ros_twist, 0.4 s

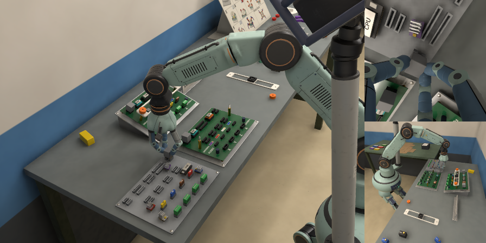R 444 344 40, 0 1 -100, 96 30 1, 12, tips 0 -31 146, 5 2 146, -5 2 147. Base. Camera -335 869 820, 64 -50 -59, -64 -76 -6

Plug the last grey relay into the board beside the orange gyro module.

twist: {linear: {x: -0.002, y: -0.001, z: 0.027}, angular: {x: 0.00, y: 0.00, z: 0.00}}
gripper: {position: 0.034}
thumb: {thumb_x: 0.000, thumb_y: 0.000, thumb_z: 0.000}
index: {index_x: 0.000, index_y: 0.000, index_z: 0.000}
middle: {middle_x: 0.000, middle_y: 0.000, middle_z: 0.000}
cmd_vel: {linear: {x: 0.000, y: 0.000}, angular: {z: 0.000}}
